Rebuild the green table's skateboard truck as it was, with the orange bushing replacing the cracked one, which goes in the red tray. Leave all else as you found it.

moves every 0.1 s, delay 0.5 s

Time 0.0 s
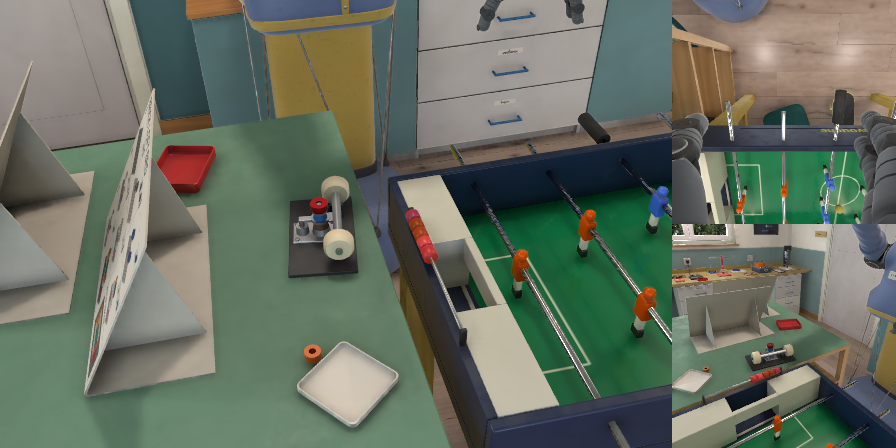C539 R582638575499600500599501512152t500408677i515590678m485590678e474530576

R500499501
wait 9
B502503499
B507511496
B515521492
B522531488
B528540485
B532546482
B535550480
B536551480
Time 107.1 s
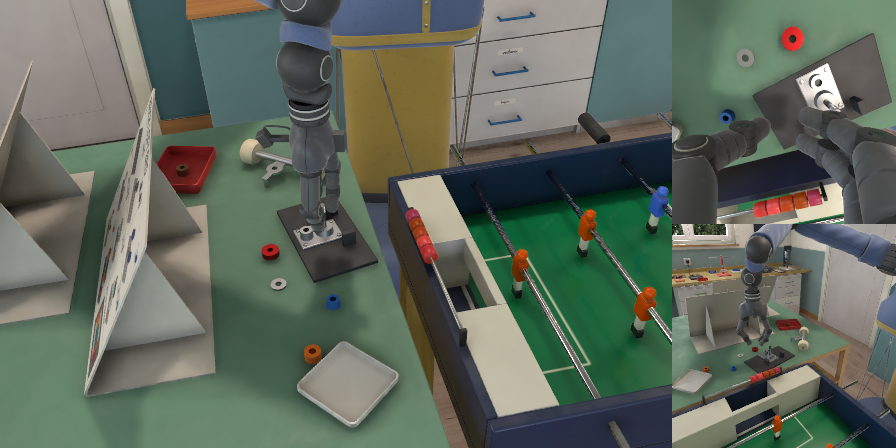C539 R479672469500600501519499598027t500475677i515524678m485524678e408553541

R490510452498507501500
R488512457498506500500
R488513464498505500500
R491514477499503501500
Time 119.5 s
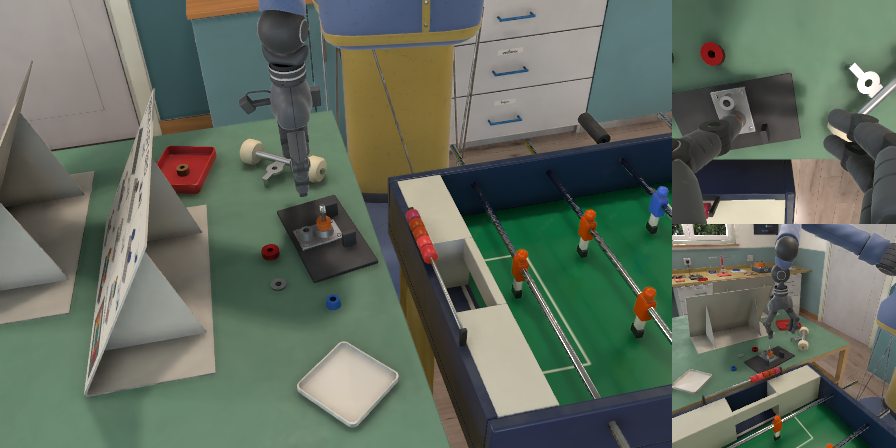C539 R467673512500600504492496600089t500444677i515555678m485555678e380547563

R487506528501517500500e477512520
R487508527501516500500e477513520
R488509524500514500500e481513518
R493509517500510500500
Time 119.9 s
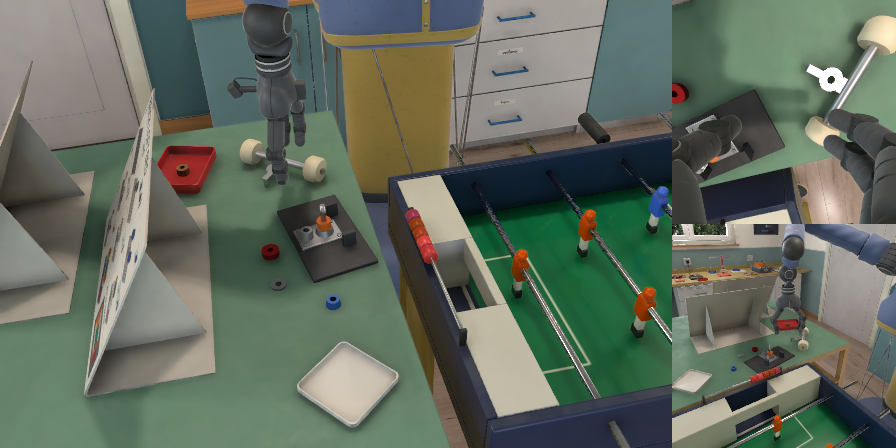C539 R460675525501600505522495597089t500444677i515555678m485555678e370550571

R497508510501506500500
R499504504501503500500
hold
R501499501
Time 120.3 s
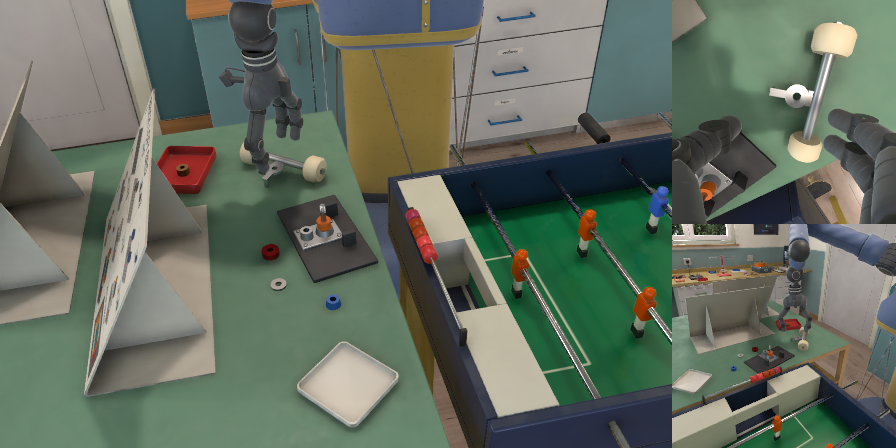C539 R454678535503600505542494590089t500444677i515555678m485555678e361555579

hold
R501500501
R501506501
R501513501
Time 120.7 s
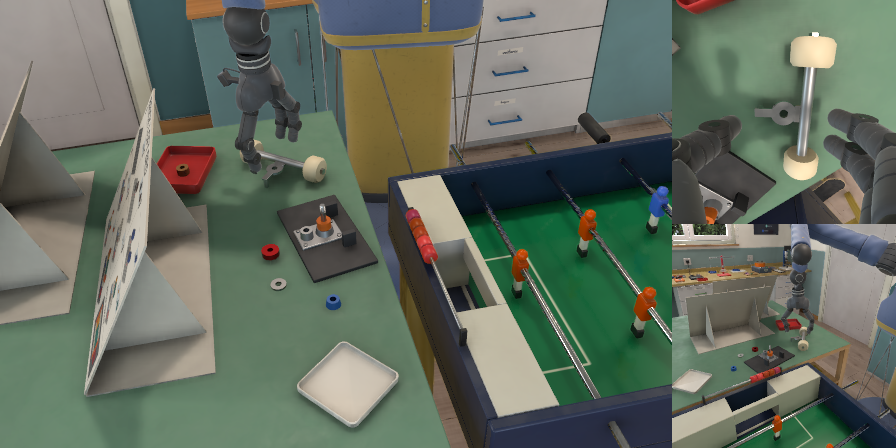C539 R452681538503600505550494587089t500444677i515555678m485555678e359557580

R500519501500499501500
R500520501
R501516501
R501511501e498506499
hold
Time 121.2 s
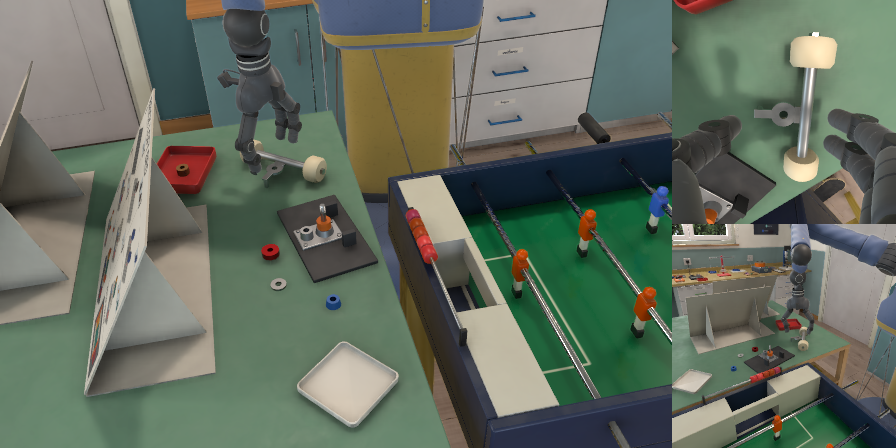C539 R452683538503600505550494587089t500444677i515555678m485555678e360559579

hold
hold
R501499501
Rt500504500i500496500m500496500
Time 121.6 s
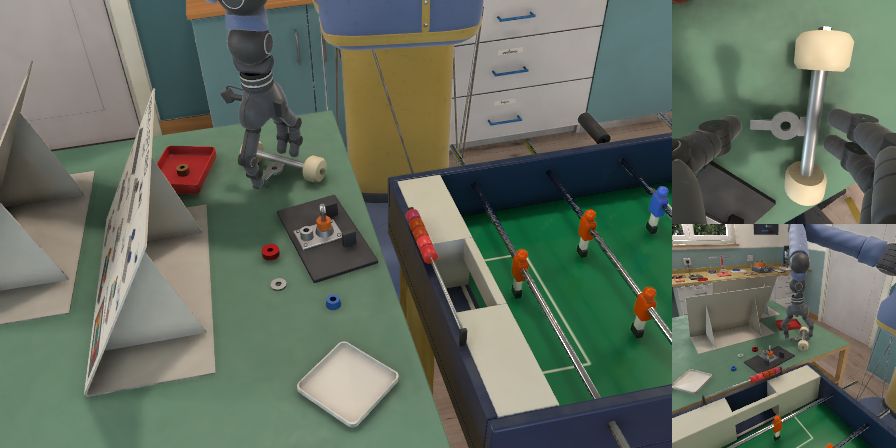C539 R452691538502600506549494587089t500444677i515555678m485555678e361562576

Ri500495500
Rt500504500i500495500m500495500
Rt500504500i500495500m500495500
Rt500505500i500495500m500495500
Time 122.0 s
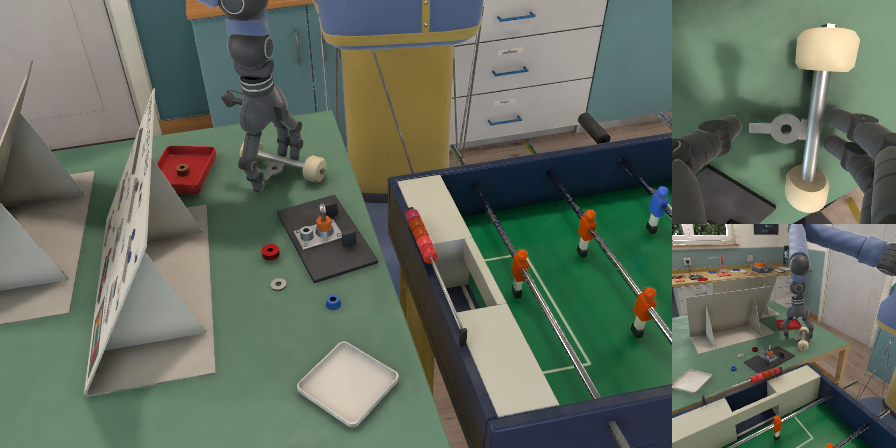C539 R452692538502600506549494587089t500444677i515555678m485555678e361562576

Ri500499500m500495500
Rt500505500i500501500m500501500
Rt500506499i500495499m500496499
Rt500517497i500486498m500487498
